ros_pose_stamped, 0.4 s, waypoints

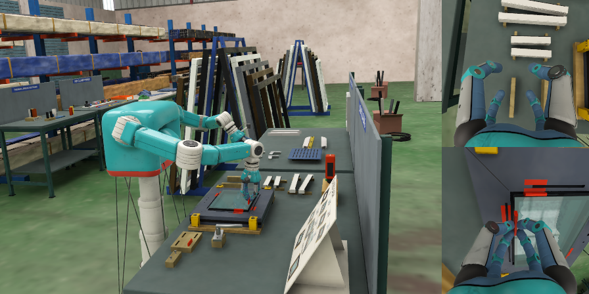R 521 -180 102, -9 2 -100, -66 75 8, 7, tips 0 -10 123, 12 0 123, 0 11 124, -11 0 123. L 442 339 177, 58 -1 -81, 57 -70 42, 60, tips 0 37 123, 37 0 123, 0 -36 123, -37 0 123. Base. Camera 772 -1847 712, -21 95 -22, 98 20 -5
right_pose: {position: {x: 0.5209, y: -0.1796, z: 0.1021}, orientation: {x: 0.355, y: -0.933, z: -0.025, w: 0.041}}
right_gripper: {position: 0.0075}
right_thumb: {thumb_x: 0.0000, thumb_y: -0.0104, thumb_z: 0.1233}
right_index: {index_x: 0.0119, index_y: 0.0000, index_z: 0.1229}
right_middle: {middle_x: 0.0000, middle_y: 0.0105, middle_z: 0.1239}
right_ring: {ring_x: -0.0113, ring_y: 0.0000, ring_z: 0.1231}
left_pose: {position: {x: 0.4416, y: 0.3387, z: 0.1766}, orientation: {x: 0.879, y: 0.366, z: 0.280, w: 0.123}}
left_gripper: {position: 0.0597}
left_thumb: {thumb_x: 0.0000, thumb_y: 0.0368, thumb_z: 0.1230}
left_index: {index_x: 0.0366, index_y: 0.0000, index_z: 0.1232}
left_middle: {middle_x: 0.0000, middle_y: -0.0363, middle_z: 0.1232}
left_ring: {ring_x: -0.0367, ring_y: 0.0000, ring_z: 0.1232}
base: {forward: 0.0000, left: 0.0000, turn_left: 0.000}

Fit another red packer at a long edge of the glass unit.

right_pose: {position: {x: 0.5207, y: -0.1805, z: 0.0973}, orientation: {x: 0.355, y: -0.934, z: -0.023, w: 0.039}}
right_gripper: {position: 0.0000}
right_thumb: {thumb_x: 0.0000, thumb_y: -0.0068, thumb_z: 0.1217}
right_index: {index_x: 0.0084, index_y: 0.0000, index_z: 0.1214}
right_middle: {middle_x: 0.0000, middle_y: 0.0049, middle_z: 0.1215}
right_ring: {ring_x: -0.0079, ring_y: 0.0000, ring_z: 0.1218}
left_pose: {position: {x: 0.4415, y: 0.3387, z: 0.1767}, orientation: {x: 0.879, y: 0.366, z: 0.280, w: 0.123}}
left_gripper: {position: 0.0599}
left_thumb: {thumb_x: 0.0000, thumb_y: 0.0372, thumb_z: 0.1231}
left_index: {index_x: 0.0368, index_y: 0.0000, index_z: 0.1235}
left_middle: {middle_x: 0.0000, middle_y: -0.0367, middle_z: 0.1232}
left_ring: {ring_x: -0.0371, ring_y: 0.0000, ring_z: 0.1234}
base: {forward: 0.0002, left: 0.0000, turn_left: 0.000}
